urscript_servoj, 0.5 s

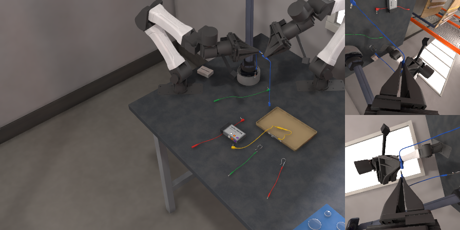R joints 50 -40 146 -10 35 -91, 168 11 277, -27 96 -6, -5 -8 -100, 4. L joints 56 -39 116 48 67 -83, 192 51 274, 8 -84 -53, 43 -45 78, 6. Camera 1558 -123 1343, -70 -11 -70, -6 99 -9
servoj([0.8780, -0.6992, 2.5470, -0.1708, 0.6042, -1.5891]) # right
rq_move(243) # right
servoj([0.9856, -0.6759, 2.0310, 0.8336, 1.1654, -1.4563]) # left
rq_move(235) # left

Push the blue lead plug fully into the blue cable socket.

rq_move(255) # right
rq_move(255) # left
